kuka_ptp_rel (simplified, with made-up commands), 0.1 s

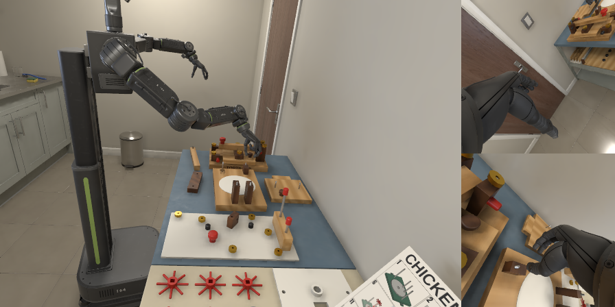R joints 45 25 -50 68 9 -81 60, 623 -263 980, -12 -19 -98, 86 -51 -1, 27, tips 13 20 105, 20 59 105, 5 59 105, -8 34 55, -18 33 50. L joints 108 73 -115 60 129 -64 -58, 531 533 1203, 0 0 -100, -82 57 0, 81, tips 13 10 103, 18 -89 104, 3 -90 105, -11 -90 102, -24 -88 86. Torso joints 911. Base. Camera 137 -1272 1469, 32 85 -41, 94 -31 10

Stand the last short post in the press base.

R: PTP_REL {A1 3.41, A2 3.57, A3 -7.45, A4 1.90, A5 5.13, A6 -0.60, A7 6.14}
R: GRIP(31.9)
R: SET_thumb({thumb_x -0.2, thumb_y -4.3, thumb_z 0.0})
R: SET_index({index_x 0.0, index_y 3.5, index_z 0.0})
R: SET_middle({middle_x 0.0, middle_y 3.6, middle_z 0.0})
L: PTP_REL {A1 0.07, A2 0.12, A3 -0.03, A4 0.29, A5 -0.14, A6 0.12, A7 0.15}
